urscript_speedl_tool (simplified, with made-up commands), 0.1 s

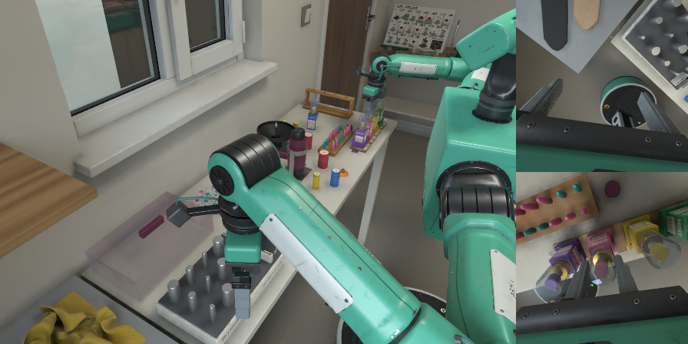R 456 661 1396, -1 100 0, 65 1 76, 34. L -21 469 391, -2 100 -1, 3 1 100, 110. Base. Camera 783, 0 56 83, 100 0 0

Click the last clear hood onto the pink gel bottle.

right: speedl(in_tool([-0.001, 0.002, 0.006, 0.00, 0.00, 0.00]), a=5)
right: rq_move(253)
left: speedl(in_tool([0.000, 0.000, 0.000, 0.00, 0.00, 0.00]), a=5)
left: rq_move(0)
set_base([0.000, 0.000, 0.00])
